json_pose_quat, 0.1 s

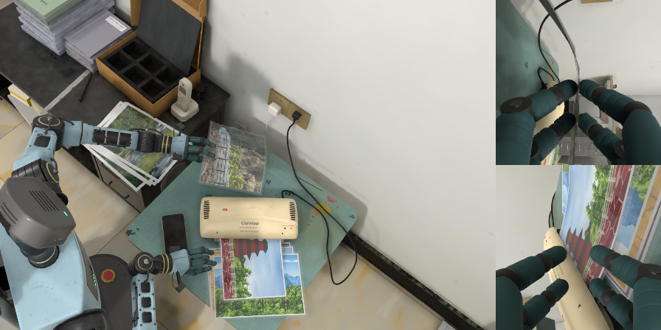R 447 -36 78, 90 -18 -39, -39 6 -92, 20, tips 18 -18 131, 19 18 131, -19 18 131, -19 -18 131. L 594 292 154, 87 -49 -8, 4 -9 99, 0, tips 19 7 132, 19 -9 132, -19 -10 133, -19 6 132. Base. Camera 219 -513 1605, 28 42 -86, 90 -43 8
{"right": {"position": [0.447, -0.036, 0.078], "rotation": [0.347, -0.533, 0.642, -0.428], "gripper": 0.020, "thumb": [0.018, -0.018, 0.131], "index": [0.019, 0.018, 0.131], "middle": [-0.019, 0.018, 0.131], "ring": [-0.019, -0.018, 0.131]}, "left": {"position": [0.594, 0.292, 0.154], "rotation": [0.574, 0.646, 0.352, 0.359], "gripper": 0.000, "thumb": [0.019, 0.007, 0.132], "index": [0.019, -0.009, 0.132], "middle": [-0.019, -0.010, 0.133], "ring": [-0.019, 0.006, 0.132]}, "base": [0.000, 0.000, 0.000]}

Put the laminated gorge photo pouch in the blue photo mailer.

{"right": {"position": [0.448, -0.029, 0.100], "rotation": [0.397, -0.578, 0.589, -0.402], "index": [0.019, 0.019, 0.131], "ring": [-0.019, -0.018, 0.130]}, "left": {"position": [0.580, 0.276, 0.165], "rotation": [0.595, 0.652, 0.334, 0.331], "thumb": [0.019, -0.020, 0.114], "index": [0.019, 0.030, 0.104], "middle": [-0.019, 0.030, 0.104], "ring": [-0.019, -0.030, 0.104]}}
